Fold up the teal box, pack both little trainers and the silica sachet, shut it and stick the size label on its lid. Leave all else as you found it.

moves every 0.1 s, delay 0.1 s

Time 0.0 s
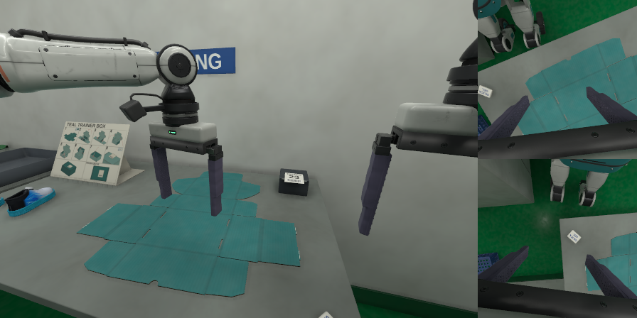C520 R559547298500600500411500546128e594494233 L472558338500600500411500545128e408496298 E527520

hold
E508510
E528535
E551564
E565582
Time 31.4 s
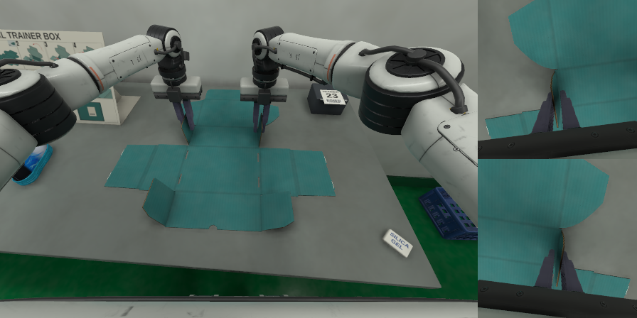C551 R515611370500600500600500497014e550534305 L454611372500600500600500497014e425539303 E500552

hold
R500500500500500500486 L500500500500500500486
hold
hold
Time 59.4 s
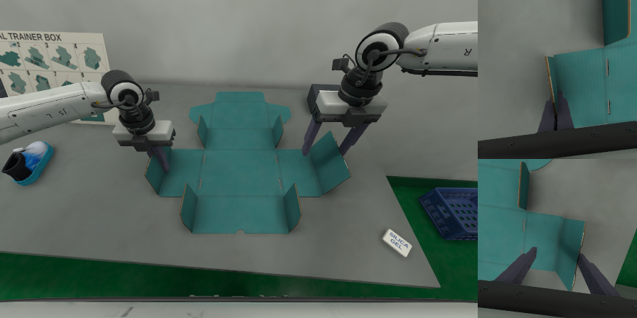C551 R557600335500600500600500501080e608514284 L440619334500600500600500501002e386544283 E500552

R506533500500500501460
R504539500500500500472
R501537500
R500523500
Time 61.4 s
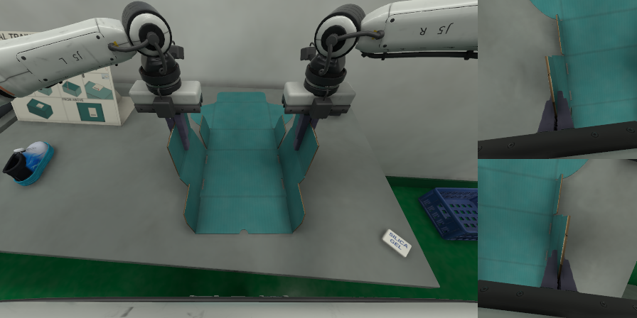C551 R536594335501600500600499501002e596510291 L464593334499600500600501501002e400533294 E500552

R489500500500500501540 L513505501500500499540e507500503
R523499500500499502540 L478505500500500499540e479504490
R538502500500499502540 L461508500500500499540
R538506500500500501520 L461508500500500498529
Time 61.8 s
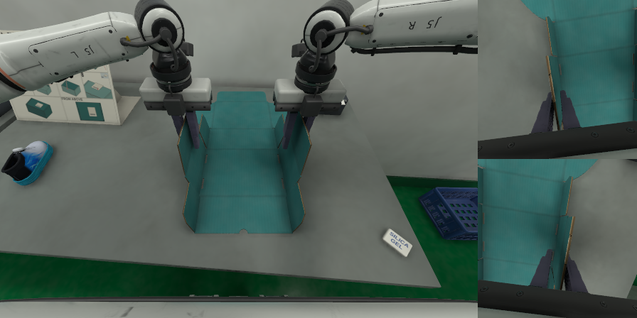C551 R535593335500600501600500501034e592509292 L465592334499600500600501501026e404532296 E500552

R536497500500500504500 L464497500500500495500
R533482500500500508500 L468481500501500492500
R525466500500500507500 L476466500500500493500
R517455500499500504500e512487483 L483455500500500496500
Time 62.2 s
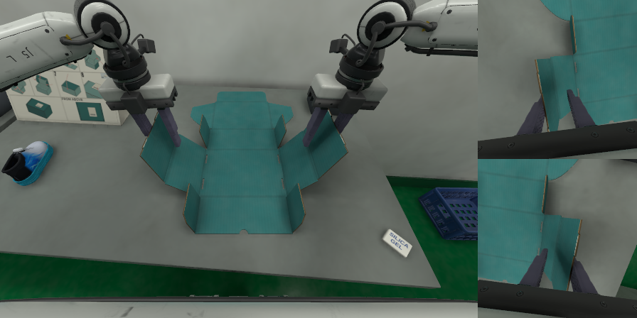C551 R550589335492600501600508501044e607511284 L450588334508600501600492501044e389533287 E500552

R510450501 L489450500
R507452500 L493453500
R503470500 L497471500499500500500
R501491500500500500500 L499490500
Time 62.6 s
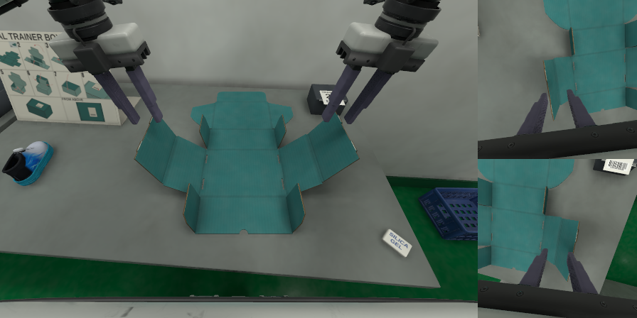C551 R554568335489599500599511501044e610506278 L446568334510599501599490501044e387526284 E500552

L500500500
R500501500
hold
hold
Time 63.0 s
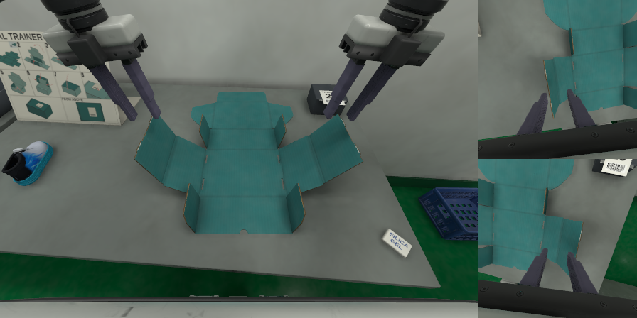C551 R554568335489599500599511501044e610505278 L446567334510599500599490501044e388525284 E500552

hold
L500501500
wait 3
R486504490502498499493 L507502508500492501503
R472507479504496498486 L514503516499484502505
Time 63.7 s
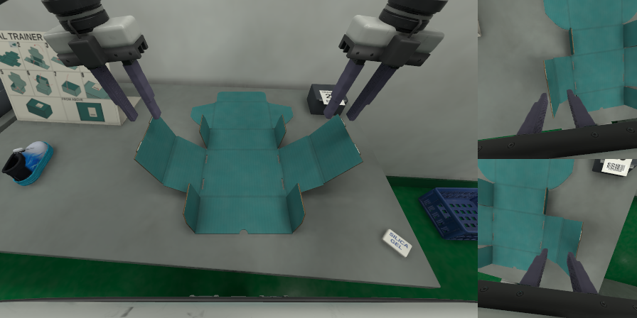C551 R554568335489599500599511501044e610505278 L446568334510599500599490503044e388525284 E500552

R466508475504496498500 L517503519499482503500
R466508475504496498484e492490502 L517503519499482503504
R467508474504495498500e489489503 L517504518500482503500
R467508474504495499493e487490505 L516504518500482503503
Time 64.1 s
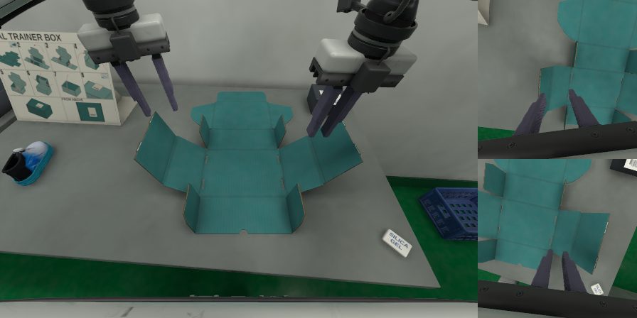C551 R539572324493600507599507509022e608502278 L453569343506600500595494530051e397523291 E500552

R466508475504496499500 L516504518500482503500
R466508475503496499486 L515505517500481502505
R467509475503496499500 L513506516500481502500
R466509475504496499500 L511508515499482502510
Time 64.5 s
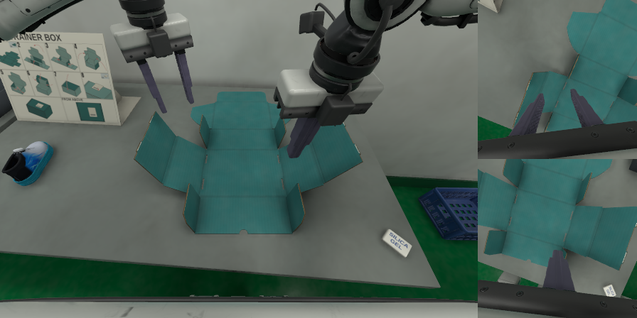C551 R524575313495599512599503516000e600497282 L460571350502600501583498555059e407522297 E500552

R466509476504497500500 L509510513500482501500
R465510477503499501500 L507512512500482500510
R464511478502501502500e466490509 L506514511500482500500
R464513478502502504500 L505515511501482501511
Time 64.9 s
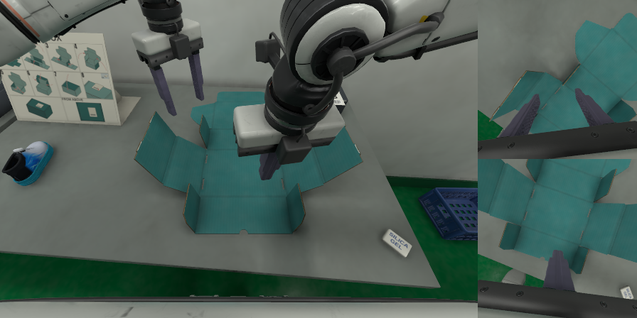C551 R509580302495598517598502519000e587493286 L464576356500600499565500576079e415523300 E500552

R464513480502504505500 L504515510501482500500
R463514480501505506500 L503514510500481500510
R462514481501505506500 L503515510500481500500
R463514481502505506500 L504515510501482500510
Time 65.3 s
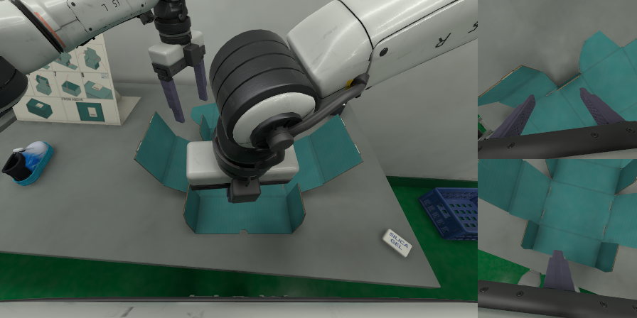C551 R491586292488597521599509512000e566490290 L466583361500600499537501593100e421526302 E500552

R462514481502506506500 L504515510501482500500
R463514481501506507500 L503516510500482500510
R466516483501505506500e461502497 L503517510500482500500
R471520486501504505500e462504496 L504519509500484500500
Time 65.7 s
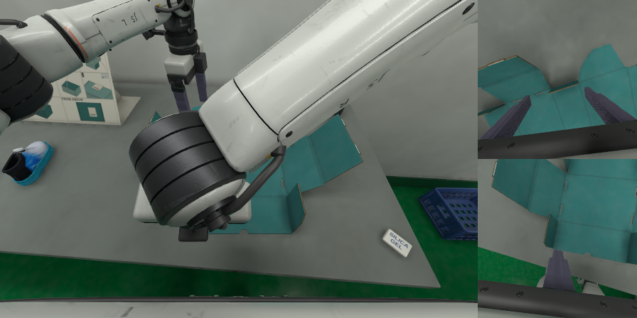C551 R477592284483595524598517504000e553490290 L467590365500600499514501599120e425528303 E500552

R480528492501503504500 L503529506501489500500
R490535499 L503541505501494500500
R497540504 L503550503
R500539505e490533515 L503548502
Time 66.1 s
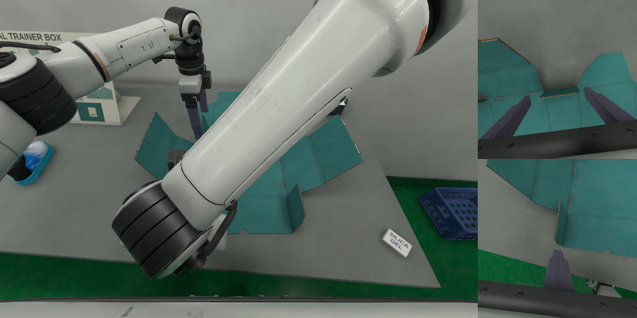C551 R470605282480595526598521501000e538495290 L468604367500600500499500600120e429535304 E500552

R500524503e498527513 L502530500
R500508501 L501510500
hold
hold
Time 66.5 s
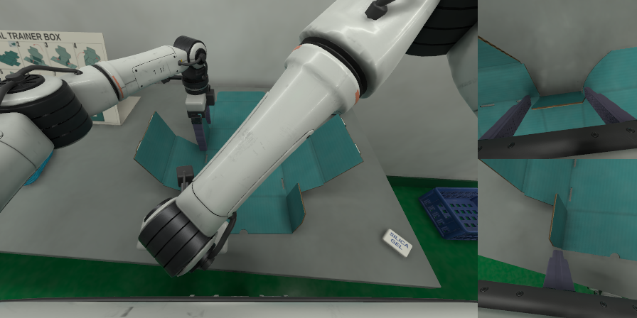C551 R470614283480594526598521501000e535504295 L469615368500600500499500600120e430541304 E500552

hold
hold
L500499500
hold
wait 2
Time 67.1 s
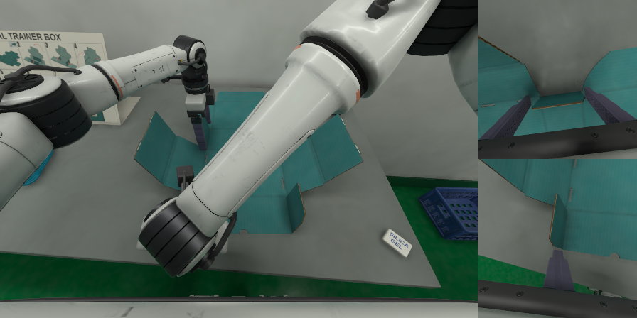C551 R470614283480594526598521501000e535504295 L469614368500600500499500600120e430541304 E500552

R501500503 L501500498
R501500505 L502500496
R501501505 L502500495
R502500505 L502500495
R502497505500499500500
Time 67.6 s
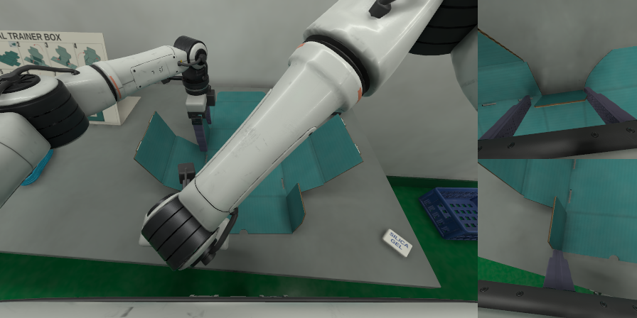C551 R470614284479595525598521501000e537504295 L470614366500600500499500600121e428541303 E500552

R501492506501498500500
R500487509505498499500
R501482513509497499500
R501479518511496499500
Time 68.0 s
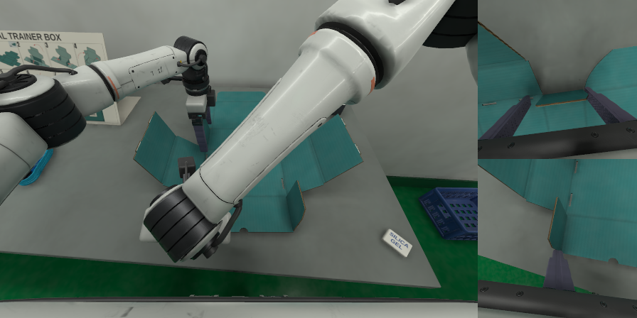C551 R470611286479594527598521504000e538502295 L470614366500600501499499600121e428541303 E500552

R501478522512496499500 L501501497
R501479527514496498500e498482489
R501481530515496498500e496484489
R501485532515496497500e495488491
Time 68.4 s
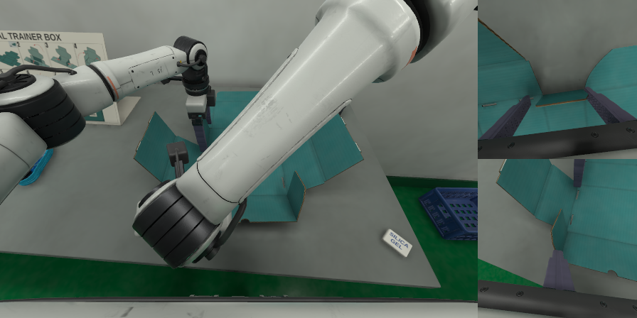C551 R471602293478589540597518514000e539495291 L470614366500600501499499600121e428541303 E500552

R500488533514497496500
R500490532513498496500e495501499
R501492531513498496500e497507504
R501497530513498496500e494509504
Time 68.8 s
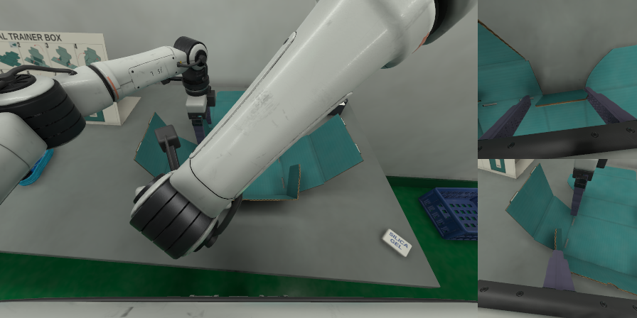C551 R470596306479580556597510522000e537492289 L470614366500600502499498600121e428541304 E500552

R501501528511499497500e493512505
R501505524508500496500e497517509
R501509520505500496500e500522512
R501513513e501521512
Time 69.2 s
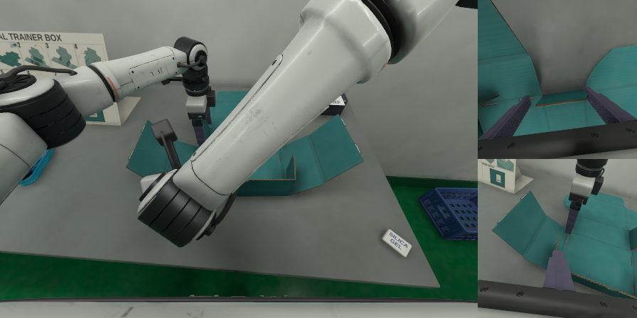C551 R470594318482570569597501525000e536498292 L470614366500600501499499600121e428541303 E500552

R502516504e501517510
R502515500e500512506
hold
hold
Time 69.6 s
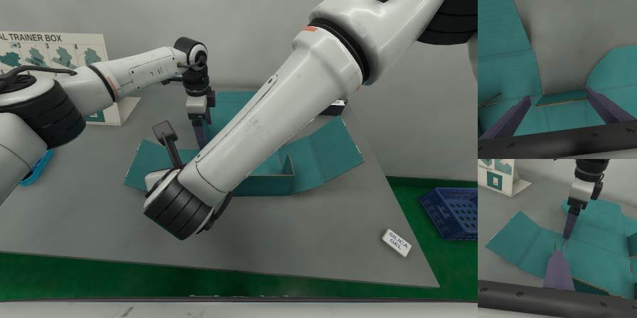C551 R470595321481568571597500525000e537502294 L470614366500600501499499600121e428541304 E500552

hold
L500500497498499500500
L500499496
L500497495
L500494494
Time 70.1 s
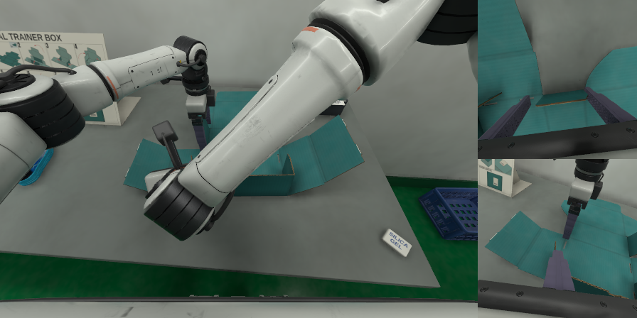C551 R470595321481568571597500525000e537502294 L470614366499600501498499600121e427541304 E500552

L500490492
L500488490498500499500
L500487487
L499487485497500500496
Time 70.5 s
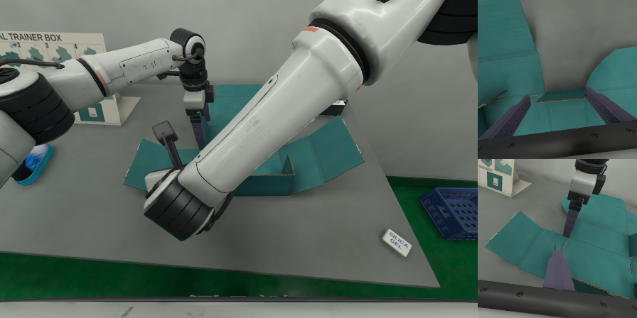C551 R470595321481568571597500525000e537502294 L469609365500600502498498600122e424539303 E500552

L500487483
L500488482
L500489481
L500490482496500500473
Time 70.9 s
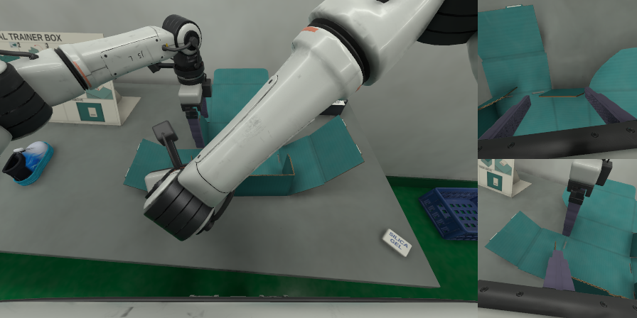C551 R470595321481568571597500525000e537502294 L469602360500600503497497600119e419535302 E500552

L500491483
L500494482496501500472
L500494483
L500497480497500500486e491495497
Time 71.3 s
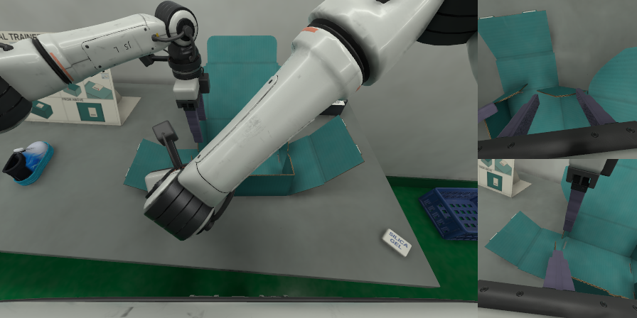C551 R470595321481568571597500525000e537502295 L469596354500600503497497600072e415532301 E500552

L500497479
L499499478
L501503477
L502506476498500500500
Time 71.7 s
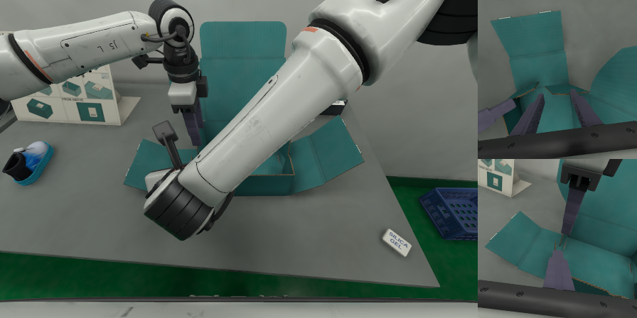C551 R470595321481568571597500525000e537502295 L469594346500600502497498600058e410531299 E500552

L502509478
L500510482498500500497
L500511490499500500497
L499510497
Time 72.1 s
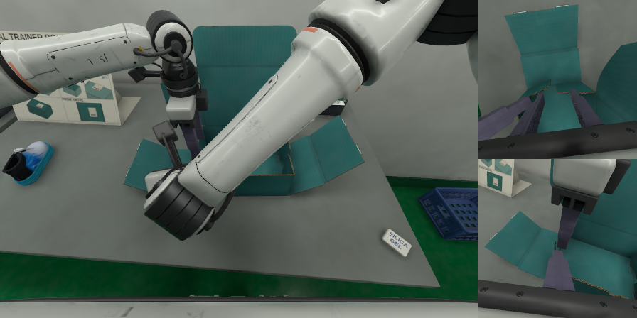C551 R470595321481568571597500525000e537502295 L470597336500600501498499600057e405532297 E500552

L499509500
L499509500
hold
hold
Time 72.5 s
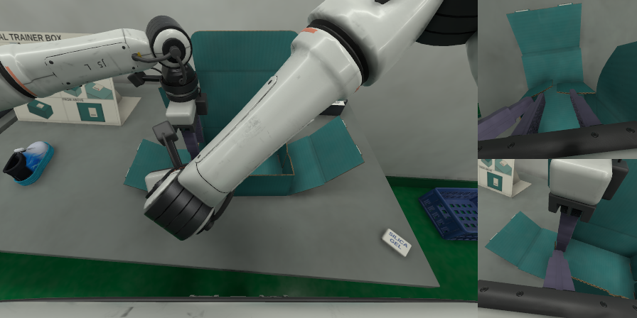C551 R470595322481568571597500525000e537502295 L470597336500600502497498600055e405533297 E500552

hold
hold
L499502500
L499496500497501500500
L498495500497505500500
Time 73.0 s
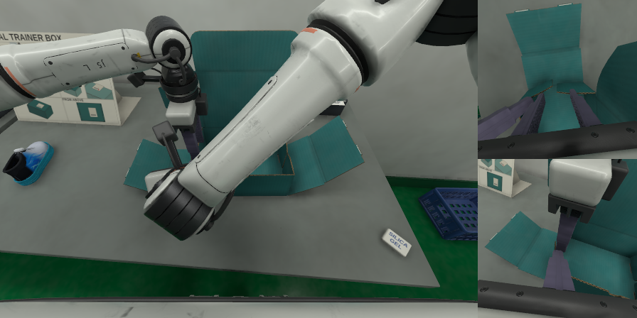C551 R470595321481568571597500525000e537502295 L470597335500600502497498600055e405532297 E500552

L496497501498508500500
L496501501499510500500
L496502501500510500500
L498505501500506500500
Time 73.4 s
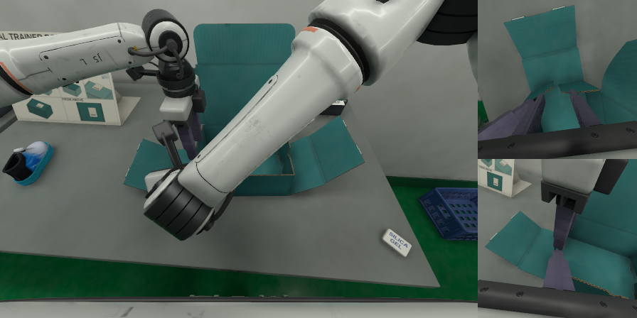C551 R470595321481568571597500525000e537502295 L469595335500600500508500600055e404532297 E500552

L499509501499502500500
L500511501
L499513502
L499513503499500500503
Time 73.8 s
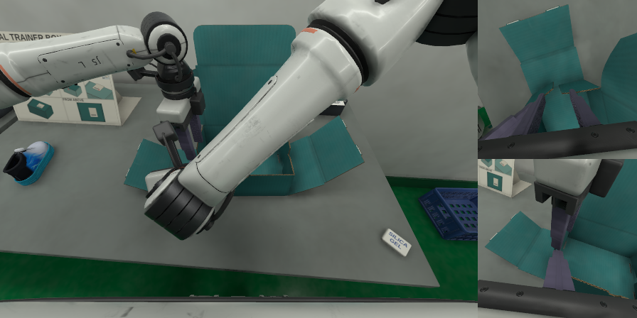C551 R470595322481568571597500525000e537502295 L468596335500600501514499599054e404533297 E500552

L499512503498500501503
hold
L499512504498500500500
hold
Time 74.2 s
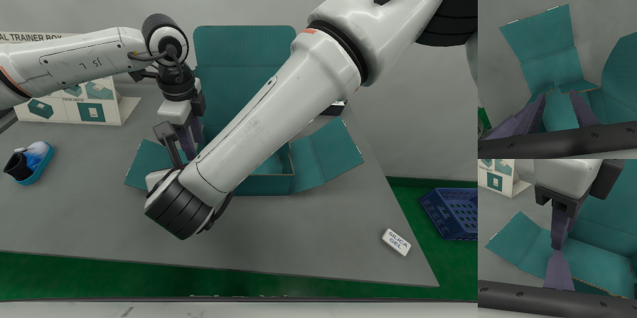C551 R470595322481568571597500525000e537502295 L469596335500600502514499599055e404533297 E500552

hold
hold
R508494490494501499514
R517476484492503501500
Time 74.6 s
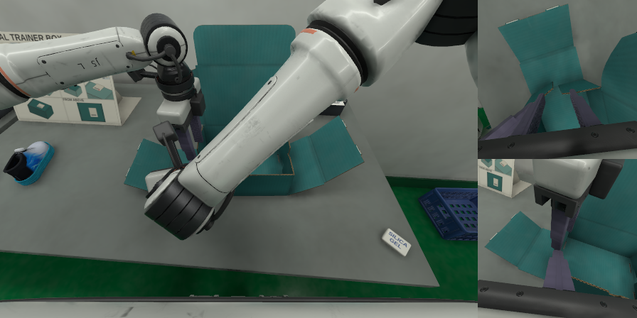C551 R470595321482568571597500525000e539501295 L469596335500600502514498599055e403533297 E500552

R536474493490507504500e548478498
R554483505487512506520e566485499
R562490513486513506500e576493496
R561491516488510505500e578498490
